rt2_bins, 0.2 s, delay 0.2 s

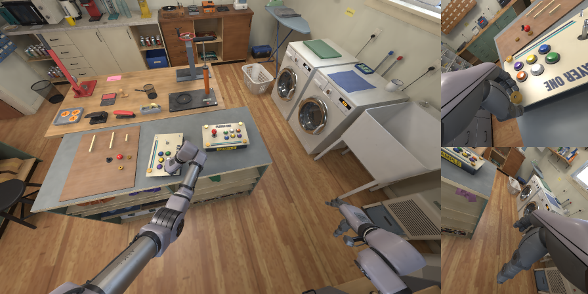R 398 -420 194, 0 0 -100, 100 0 0, 96, tips 15 -12 123, 26 105 124, 5 106 125, -16 106 122, -40 102 103. L 524 336 72, 2 0 -100, 41 -91 1, 32, tips 15 -23 124, 23 -70 125, 5 -70 126, -11 -40 66, -27 -38 59. Base. Head 11 57. Camera 228 14 855, 53 11 -84, 20 -98 0

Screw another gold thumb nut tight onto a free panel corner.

0 128 128 128 128 128 128 0 128 128 128 128 128 128 128 128 128 128 128 128 128 128 128 127 128 128 129 128 158 171 128 128 128 128 128 128 128 128 128 128 128 128 128 128 128 128 128 128 128 128
